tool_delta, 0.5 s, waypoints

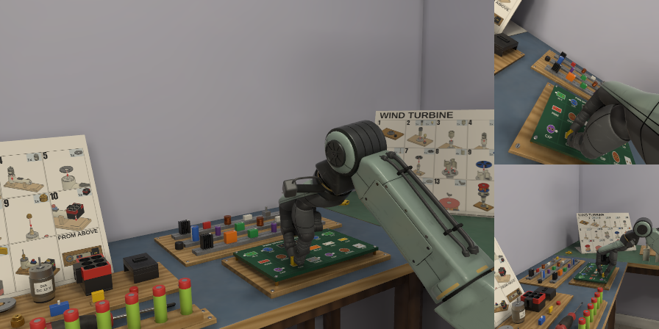R 79 307 767, -6 99 10, -34 -12 93, 0, tips 19 47 148, 22 68 150, 8 54 77, -13 51 69. Base. Camera 1104, -1 18 98, 100 4 0

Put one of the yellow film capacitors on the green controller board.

R499498520500500500500t506540479i507461478m500500499r500499499 B500500500
